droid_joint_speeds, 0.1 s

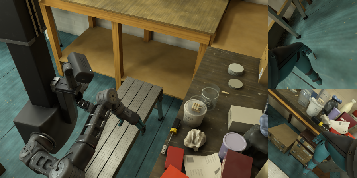R joints 122 27 -84 110 -93 95 -97, 438 -8 844, 0 0 -100, 100 0 0, 96, tips 15 -12 123, 21 106 124, 4 106 125, -13 107 122. L joints -49 20 16 68 -1 -4 38, -10 560 70, -22 7 -97, -83 -54 15, 96, tips 15 12 123, 21 -106 124, 4 -106 125, -12 -107 121. Torso joints 13. Base. Camera 640 -724 1832, -18 69 -70, 97 25 0

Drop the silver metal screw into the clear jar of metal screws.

[0.00, 0.00, 0.00, 0.00, 0.00, 0.00, 0.00, 0.00, 0.000, 0.000, 0.000, 0.000, 0.000, 0.000, 0.000, 0.000, 0.000, 0.000, 0.000, 0.000, 0.00, 0.00, 0.00, 0.00, 0.00, 0.00, 0.00, 0.00, 0.000, 0.000, 0.000, -0.011, 0.002, 0.002, -0.011, 0.090, -0.005, 0.000, 0.043, 0.012, 0.000, 0.000, 0.000, 0.00]
